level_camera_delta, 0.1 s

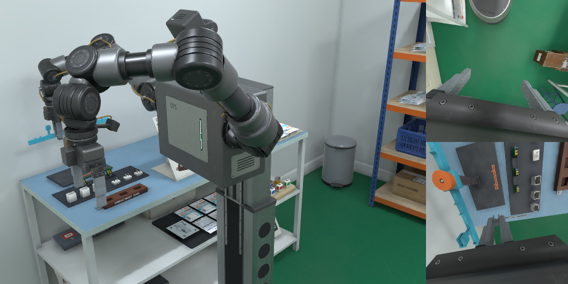R -672 671 1772, 1 100 0, 74 -1 -67, 13. L -287 471 884, 0 100 0, 62 0 -78, 110. Base. Camera 1703, -1 38 93, 100 2 0

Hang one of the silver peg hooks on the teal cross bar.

R458488493500500500487 L500500500500500500500 B500500500
